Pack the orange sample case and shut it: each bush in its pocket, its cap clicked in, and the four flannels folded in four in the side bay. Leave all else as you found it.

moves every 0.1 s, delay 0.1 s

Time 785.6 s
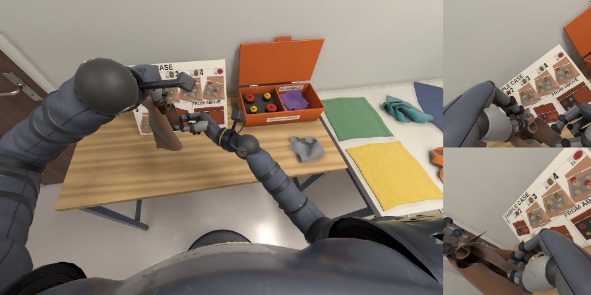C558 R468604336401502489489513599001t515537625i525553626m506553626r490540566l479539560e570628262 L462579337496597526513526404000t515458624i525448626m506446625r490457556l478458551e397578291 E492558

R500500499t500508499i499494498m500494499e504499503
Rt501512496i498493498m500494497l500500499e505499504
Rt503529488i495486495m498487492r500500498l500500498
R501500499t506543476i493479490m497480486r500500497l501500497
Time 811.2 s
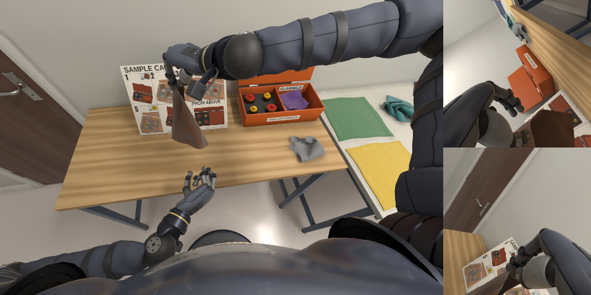C558 R472573345460589523423454544000t514542625i524545624m506550625r490543556l478542550e589527319 L483624305482520596402499482027t515474624i523432626m506431625r490460567l479461560e390609236 E492558

R503500499500483500500 L496498499500507500500
R502500498500483500500 L496499499499507500500
R502499498500484501500 L496498499499508500500
R502499498500484501500 L496498499499508500500
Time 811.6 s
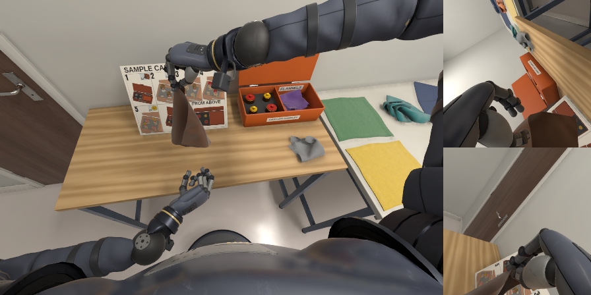C558 R472573344455588513415453524000t514542625i524545624m506550625r490543556l478542550e587514315 L481624304493520598400499493027t515474624i523432626m506431625r490460567l479461560e384603237 E492558

R502498498500484500500e469455486 L496498500499507499500
R503498498500484500500 L497498501499507499500
R503500497499483500500e481487497 L498499501500507500500
R503501498499483500500e487498502 L499499501500507500500
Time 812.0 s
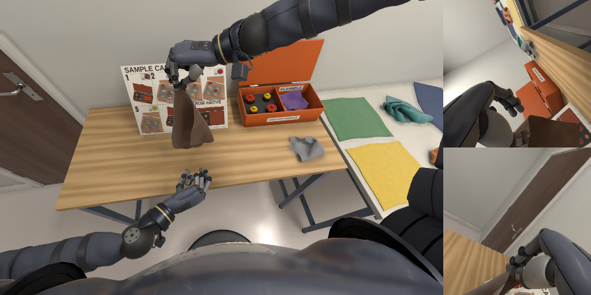C558 R474572343453588502412453504000t514542625i524545624m506550625r490543556l478542550e577501311 L481623305503521598400500503027t515474624i523432626m506431625r490460567l479461560e380597238 E492558

R503501498499483499500e490504506 L499498502499507500500
R502500497500483500500 L499498502499507500500
R502500496500483500500e494511509 L499498502499507500500
R502500496500484500500e496514510 L499499501499507500500
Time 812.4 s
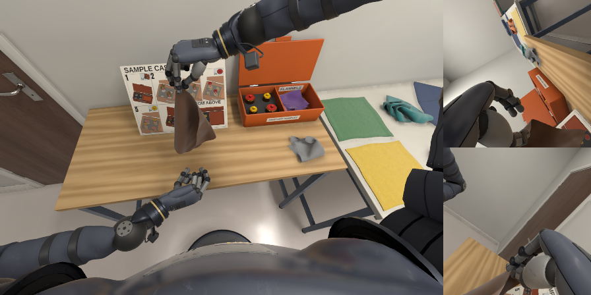C558 R475573341454588491414453482000t514542624i523545624m506550625r490543556l478542550e573504314 L480623305513522597401500513027t515474624i523432626m506431625r490460567l479461560e376593239 E492558

R502500497500484500500i493484491e495515510 L500498502499507500500
R502500497500484500500e493515510 L500498503499507501500
R502500497499484500500e492517511 L500498503499507501500
R501500497499483500500e492518511 L500498503499507500500
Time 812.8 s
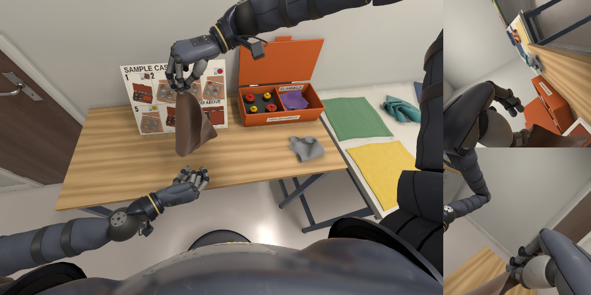C558 R476573339457588480420453463000t514542624i523544624m506550625r490543556l478542550e571510318 L481622306523524594403499524027t515474624i523432626m506431625r490460567l479461560e374588241 E492558

R501500496500483500500e490519511 L500499503499507500500
R501500496500483500500e489518510 L500499503499507500500
R502500496500484500500e488517509 L500498503499507500500
R501500496500485500500e485513507 L500497503499507500500
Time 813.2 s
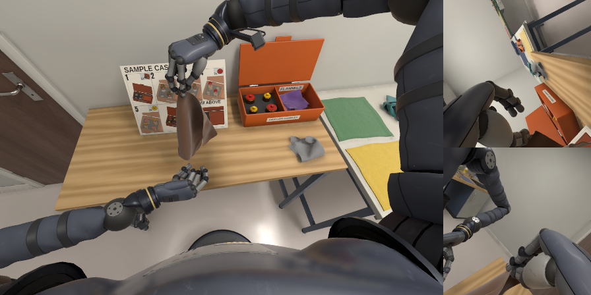C558 R477573337464588470431453444000t514543624i524545624m506551626r490543556l478542550e567518322 L481621307532525591406500534027t515474624i523432626m506431625r490460567l479461560e372586242 E492558

R501500497500486500500 L500498502499506500500
R500499497500488500500 L500499502500505500500
R500499497500491500500 L500499501500504500500
R500500498500495500500 L501499500
